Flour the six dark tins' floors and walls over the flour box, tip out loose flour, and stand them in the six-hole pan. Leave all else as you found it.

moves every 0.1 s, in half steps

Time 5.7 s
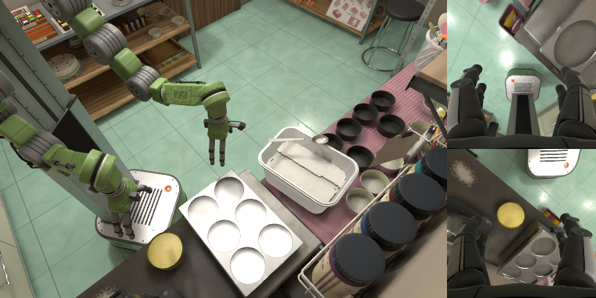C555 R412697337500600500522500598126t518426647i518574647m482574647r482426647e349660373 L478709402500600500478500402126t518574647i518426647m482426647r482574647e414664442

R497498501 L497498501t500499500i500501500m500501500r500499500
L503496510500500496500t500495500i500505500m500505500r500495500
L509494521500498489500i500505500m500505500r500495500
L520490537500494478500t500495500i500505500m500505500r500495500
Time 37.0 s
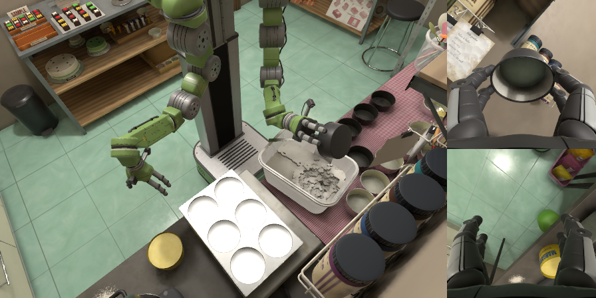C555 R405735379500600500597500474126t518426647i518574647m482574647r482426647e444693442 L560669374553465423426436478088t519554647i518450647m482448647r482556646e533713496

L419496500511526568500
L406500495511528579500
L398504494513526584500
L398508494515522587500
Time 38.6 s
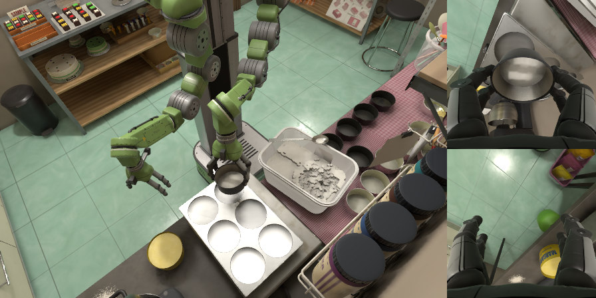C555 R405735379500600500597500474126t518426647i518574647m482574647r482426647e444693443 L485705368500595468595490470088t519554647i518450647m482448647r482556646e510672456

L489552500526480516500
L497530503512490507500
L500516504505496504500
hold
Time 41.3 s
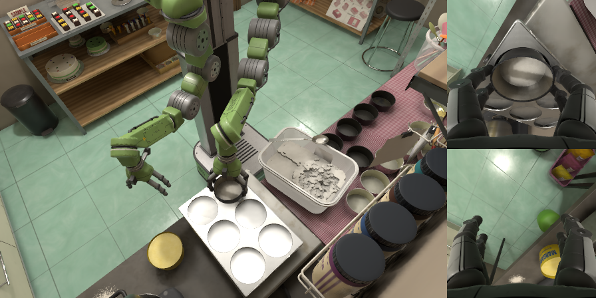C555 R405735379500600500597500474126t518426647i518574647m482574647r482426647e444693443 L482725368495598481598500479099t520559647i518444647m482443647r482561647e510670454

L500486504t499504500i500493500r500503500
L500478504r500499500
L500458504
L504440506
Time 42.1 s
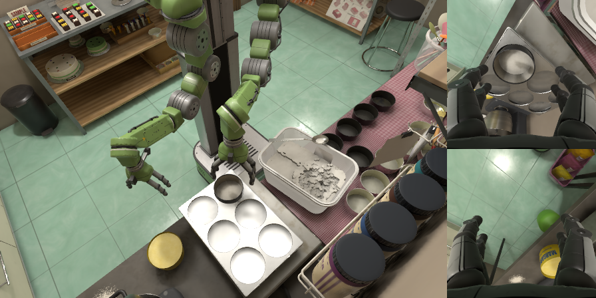C555 R405735379500600500597500474126t518426647i518574647m482574647r482426647e444693443 L488708371495598480597500476113t519565647i518436647m482436647r482564647e514671455

L611488550500508500500
L620496556500510500500
L625500560500512500500
L623502559500510500500
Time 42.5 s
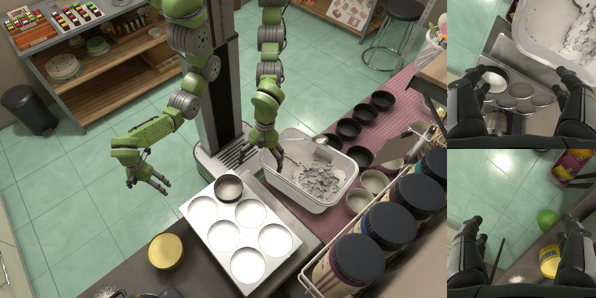C555 R405735379500600500597500474126t518426647i518574647m482574647r482426647e444693443 L515706382492597479595501469117t519566647i518433647m482433647r482567647e528682463

L622502561500510500500
L622504563501512498500
L623504565501512498500
L622506567500510500500
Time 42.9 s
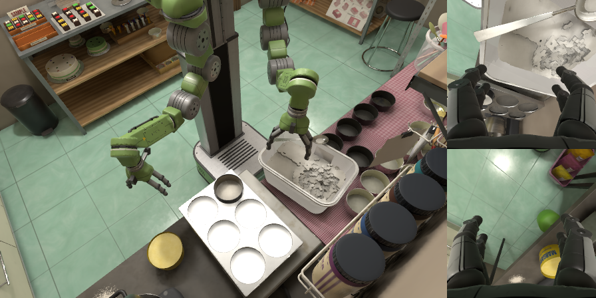C555 R405735379500600500597500474126t518426647i518574647m482574647r482426647e444693443 L540706395490597478592500461117t519566647i518433647m482433647r482567647e540687474

L622508569500510500500
L619510570500510500500
L616512571500510500500
L616514573500512500500
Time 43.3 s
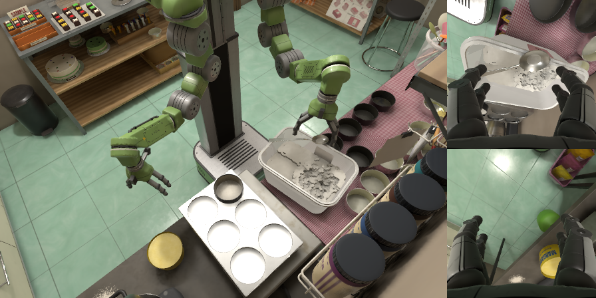C555 R405735379500600500597500474126t518426647i518574647m482574647r482426647e444693442 L566708409488597478589501455117t519566647i518433647m482433647r482567647e550688485

L615514575500512500500
L614516577498510499500
L611518580498510499500
L608520581500510500500
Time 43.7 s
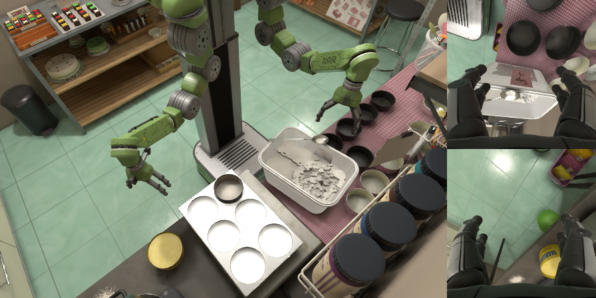C555 R405735379500600500597500474126t518426647i518574647m482574647r482426647e444693442 L590712425485596477585501447117t519566647i518433647m482433647r482567647e559687494

L606520582500510500500
L604522582498510499500
L603522583498510499500
L603524585500510500500
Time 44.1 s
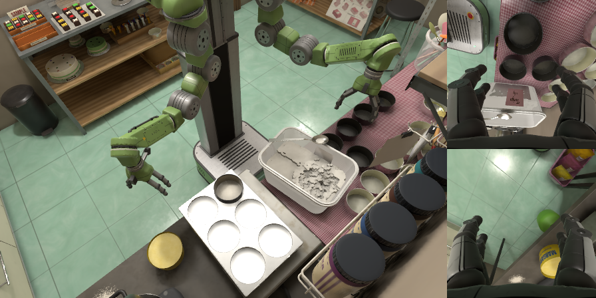C555 R405735379500600500597500474126t518426647i518574647m482574647r482426647e444693442 L613716442483596477580501441117t519566647i518433647m482433647r482567647e567685501

L600524587500510500500
L599526588499510497500
L599526590499510497500
L597526590498510499500
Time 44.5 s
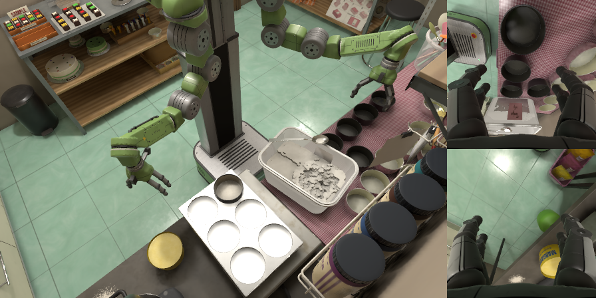C555 R405735379500600500597500474126t518426647i518574647m482574647r482426647e444693442 L634722461480596478575500434117t519566647i518433647m482433647r482567647e579681506

L597526590500510500500
L596528587500510500500
L584524578498508499500
L571520567499508497500
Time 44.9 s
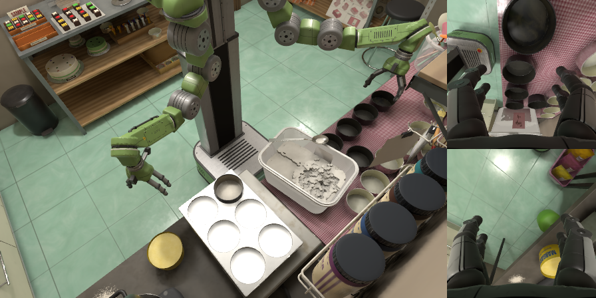C555 R405735379500600500597500474126t518426647i518574647m482574647r482426647e444693442 L654728479477595478570501429117t519566647i518433647m482433647r482567647e594676512

L552514549
L534508530501502498500
L515502512501502498500
L503498503
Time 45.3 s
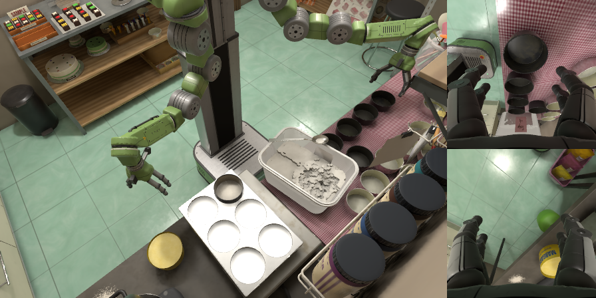C555 R405735379500600500597500474126t518426647i518574647m482574647r482426647e444693442 L663730486477595478568500427117t519566647i518433647m482433647r482567647e601672514

hold
hold
hold
hold
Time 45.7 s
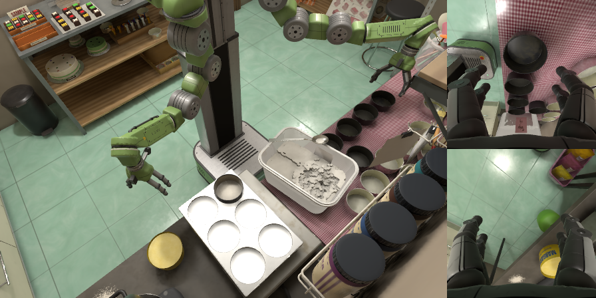C555 R405735379500600500597500474126t518426647i518574647m482574647r482426647e444693442 L663730486477595479568500427117t519566647i518433647m482433647r482567647e601673514

L496500499
hold
hold
hold
L500506500500496500500
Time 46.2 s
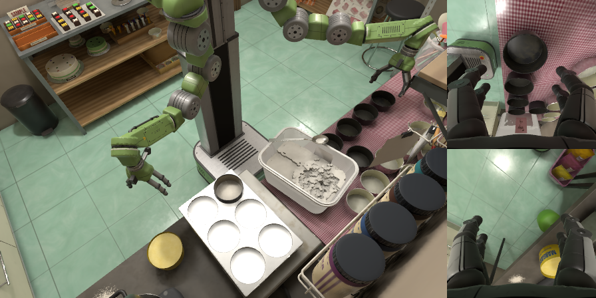C555 R405735379500600500597500474126t518426647i518574647m482574647r482426647e444693442 L662731486477595479568500427117t519566647i518433647m482433647r482567647e601673514

L504516501500492500500
L506532500500490500500
L508544501500490500500
L506552502500492500500
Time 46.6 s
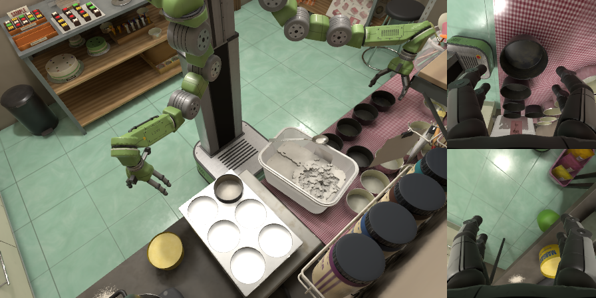C555 R405735379500600500597500474126t518426647i518574647m482574647r482426647e444693442 L664737486478595478573501431117t519566647i518433647m482433647r482567647e602676514

L504550501501494498500
L500544500
L500534500t500497500i500502500m500502500r500497500
L499524502t500491500i500508500m500508500r500491500
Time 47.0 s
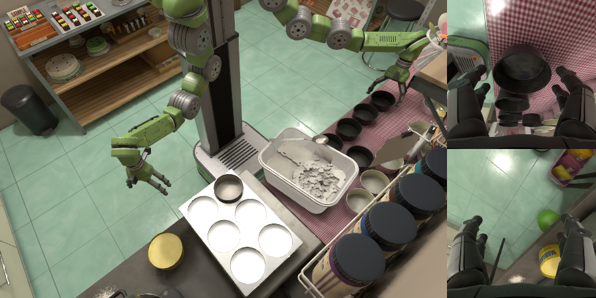C555 R405735379500600500597500474126t518426647i518574647m482574647r482426647e444693442 L664747486479595478574501433116t519566647i518434647m482434647r482566647e602679514

L499512502t500488500i500511500m500511500r500488500
L499504502i500511500m500511500r500488500
L497500501t500495500i500511500m500511500r500489500
Lt500497499i500504500m500499500r500501500
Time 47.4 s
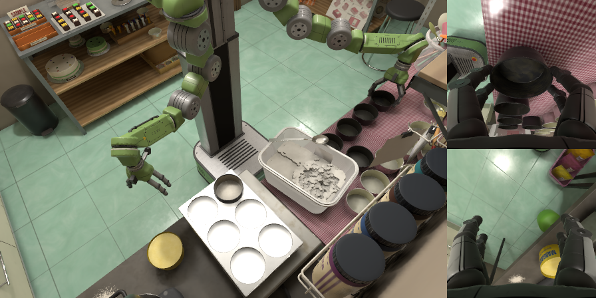C555 R405735379500600500597500474126t518426647i518574647m482574647r482426647e444693442 L665749486479595478574500433093t519554647i518446647m482442646r482557646e602679514

Lt500503500i500501500m500502501r500497501
Lt500500501i500509501m500512501r500486501
Lt500492501i500520500m500523500r500475500
Lt500486501i500527499m500528499r500470499
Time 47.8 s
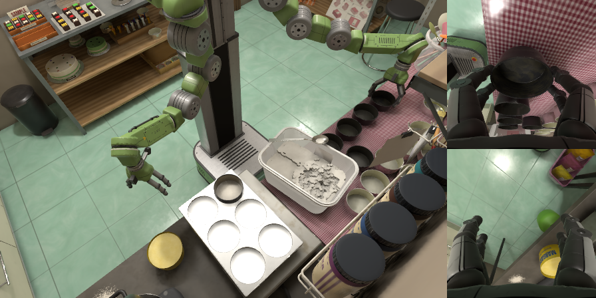C555 R405735379500600500597500474126t518426647i518574647m482574647r482426647e444693442 L664749486479595478574500433090t519554647i518448647m482445647r482557646e602680514

hold
L497494501
L497486501i500524499m500525500
L496468499497504497500m500524500
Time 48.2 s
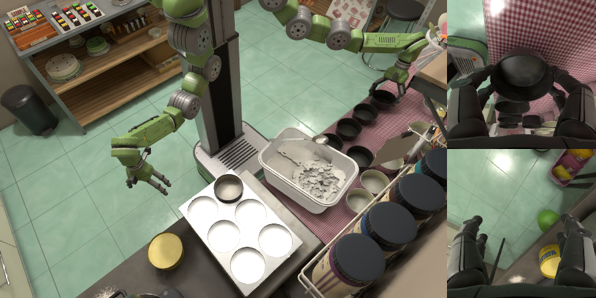C555 R405735379500600500597500474126t518426647i518574647m482574647r482426647e444693442 L664747486480595478574500433089t519554648i518449647m482447647r482555646e602679514

L493446495494510493500
L488422487492522486500
L479402475491532479500
L467396458491542473500
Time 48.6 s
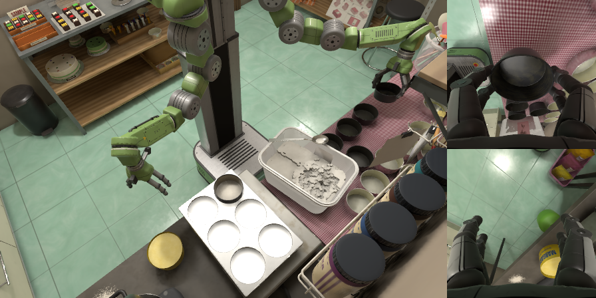C555 R405735379500600500597500474126t518426647i518574647m482574647r482426647e444693442 L662730482487596475560487421089t519554648i518449647m482447647r482555646e596680514

L456396441489550468500
L446406427490554464500
L439416417493554461500
L434430409496552458500
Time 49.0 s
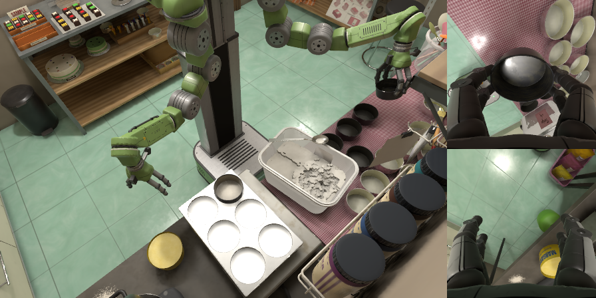C555 R405735379500600500597500474126t518426647i518574647m482574647r482426647e444693442 L651711466504596471520471407089t519554648i518449647m482447647r482555646e583680510

L430440401499550457500
L425452397502548456500
L423464397502546454500
L422474394506544451500
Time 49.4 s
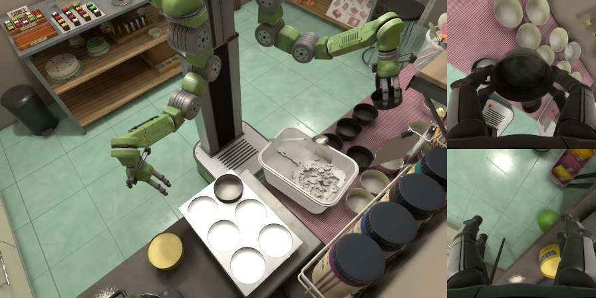C555 R405735379500600500597500474126t518426647i518574647m482574647r482426647e444693442 L635702443526591468477473406089t519554648i518449647m482447647r482555646e569685504

L422478394508540450500
L426486400509536452500
L437492412510530457500
L451494432507524464500
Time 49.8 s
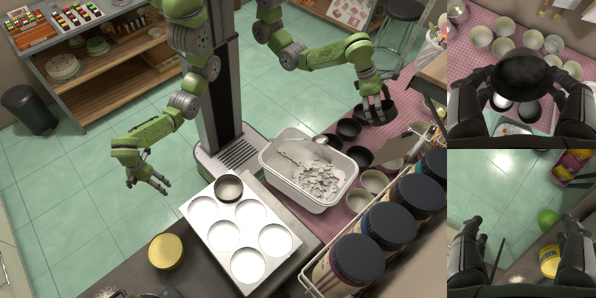C555 R405735379500600500597500474126t518426647i518574647m482574647r482426647e444693442 L621699422548581465448494415089t519554648i518449647m482447647r482555646e556690498

L466498455505516476500
L481498476500508487500
L493500491500504496500
L499500502
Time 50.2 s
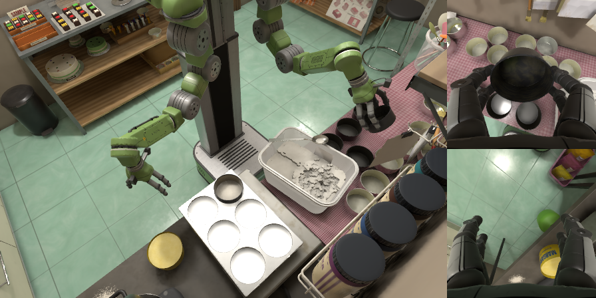C555 R405735379500600500597500474126t518426647i518574647m482574647r482426647e444693442 L617699417553577464443500418089t519554648i518449647m482447647r482555646e552692497

hold
hold
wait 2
L502498505
hold
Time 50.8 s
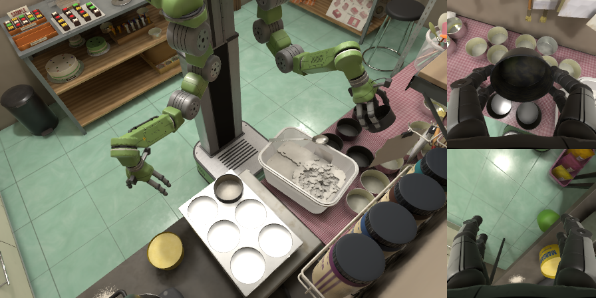C555 R405735379500600500597500474126t518426647i518574647m482574647r482426647e444693442 L618698418552577463443500418089t519554648i518449647m482447647r482555646e552692497

hold
hold
B500497500
B500490500
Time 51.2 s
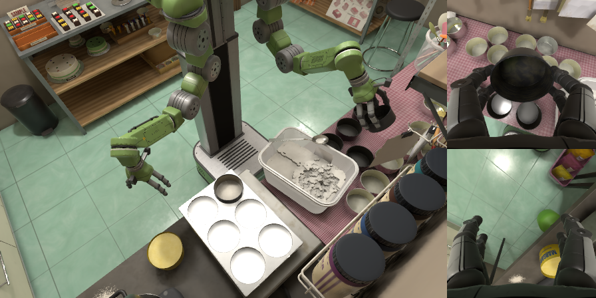C555 R405735379500600500597500474126t518426647i518574647m482574647r482426647e443693442 L618699418552577463443500418089t519554648i518449647m482447647r482555646e552692497

B500480500
B500469500
B499458500
B499450500
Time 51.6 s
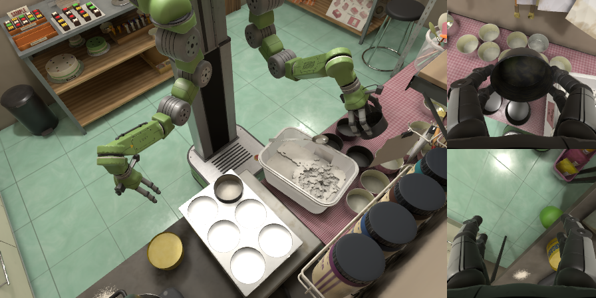C555 R394734370500600500597500474126t518426647i518574647m482574647r482426647e434693435 L606699409552577463443499418089t519554648i518449647m482447647r482555646e542692489

B499445501
B500443501
B500441500
B499441500
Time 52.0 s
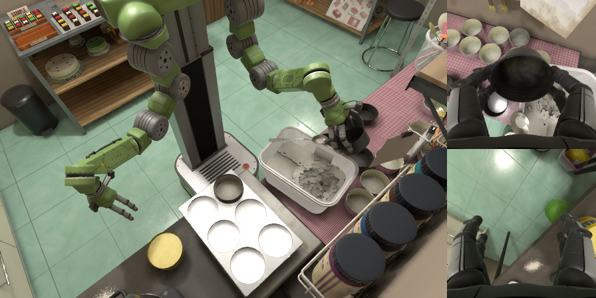C555 R374735354500600500597500474126t518426647i518574647m482574647r482426647e415693420 L586698393552577463443500418089t519554648i518449647m482447647r482555646e523692474

B499444500
B499448500
B500455500
B500463500
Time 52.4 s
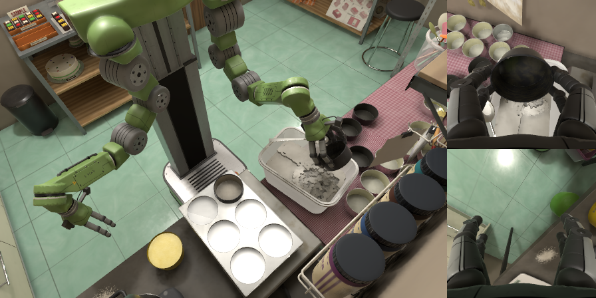C555 R356735341501600500597499474126t518426647i518574647m482574647r482426647e397693406 L569698380553577464443500418089t519554648i518449647m482447647r482555646e506692460

B500474500
B500484500
hold
hold
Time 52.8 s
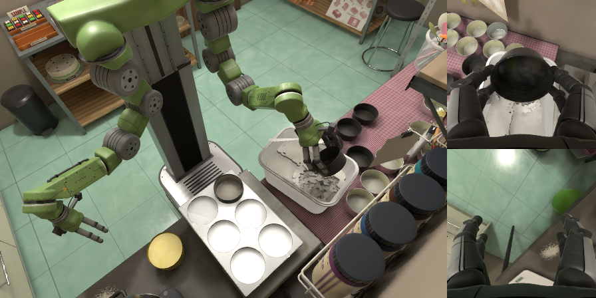C555 R352735337500600500597500474126t518426647i518574647m482574647r482426647e391693401 L565698376552577464443500418089t519554648i518449647m482447647r482555646e499692455

hold
hold
hold
hold
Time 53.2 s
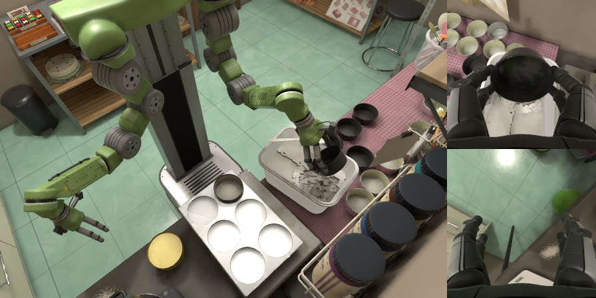C555 R353735338500600500597500474126t518426647i518574647m482574647r482426647e391693401 L565698377552577463443500418089t519554648i518449647m482447647r482555646e500692456

hold
hold
hold
L503520497496500494500
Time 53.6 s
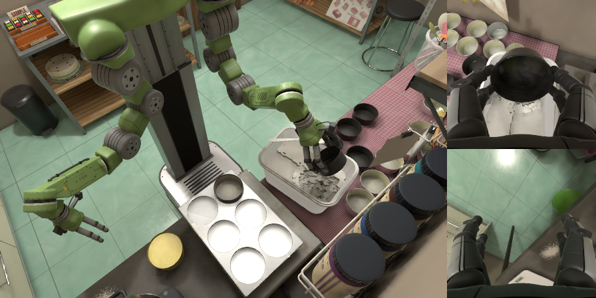C555 R353735338500600500597500474126t518426647i518574647m482574647r482426647e391693401 L565699376553576463443500418089t519554648i518449647m482447647r482555646e500692455

L506546489492500488500
L509574482486500480500
L512592479484500475500
L512598479482500474500
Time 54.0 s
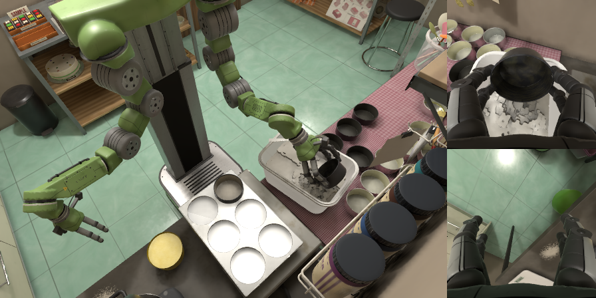C555 R352735338500600500597500474126t518426647i518574647m482574647r482426647e391693401 L568715372563564457443501418089t519554648i518449647m482447647r482555646e495701461

L510594480483500477500
L507582488487500484500
L501568496i501523499m501523500r501472500
L496552505i501523499m501523500r501472500
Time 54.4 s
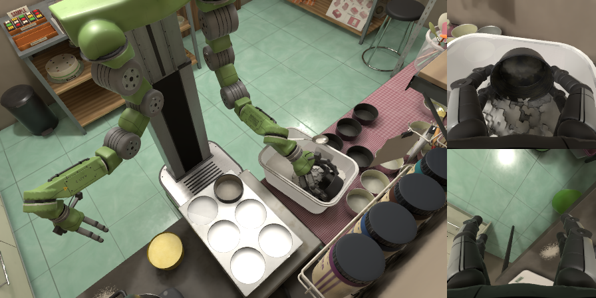C555 R353735338500600500597500474126t518426647i518574647m482574647r482426647e391693401 L569731369569555453444500417089t519554648i518449647m482447647r482555646e492708466

L489538511i501523499m501523500r501472500
L484524520i501523499m501523500r501473500
L478518524t499483499i500529497m500529498r500468498
L476514525501500503500
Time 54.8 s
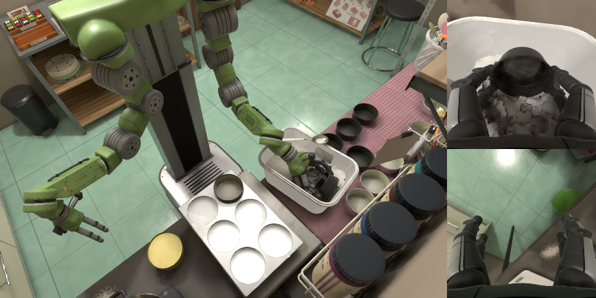C555 R352735338500600500597500474126t518426647i518574647m482574647r482426647e391693401 L565735372569554452443499418089t519554647i518449647m482447647r482555646e489710470

L475512527503500503500
L474506529
L477498528
L481492523504500506500
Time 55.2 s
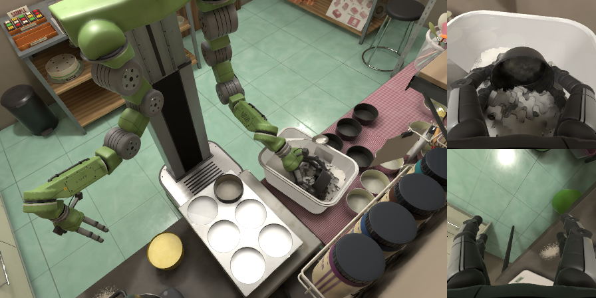C555 R353735338500600500597500474126t518426647i518574647m482574647r482426647e391693401 L561734376569555452443500418088t519554647i518449647m482447647r482555646e487711475

L485486516510500512500
L495476509517500523500
L504466501522500534500
L508458496526500538500
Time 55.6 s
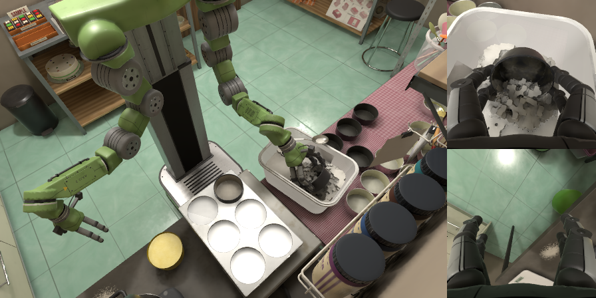C555 R353735338500600500597500474126t518426647i518574647m482574647r482426647e391693401 L560729377557572460443500418088t519554647i518449647m482447647r482555646e490707470

L508454495524498539500
L511448493511488540500
L510440495495472541500
L510430497474448541500
